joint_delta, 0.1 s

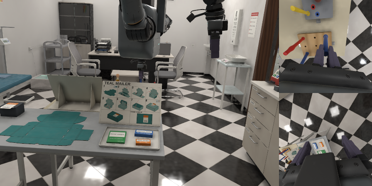R joints 5 125 14 124 -66 42 140, 374 -359 581, 12 19 -97, 2 -98 -19, 94. L joints -25 101 -109 89 45 11 91, -146 686 207, 0 0 -100, 8 100 0, 15. Torso joints 624. Base. Camera 306 -1358 681, -21 94 -28, 97 23 4

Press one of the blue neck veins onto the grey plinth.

L477489434516588479488485 B500500500
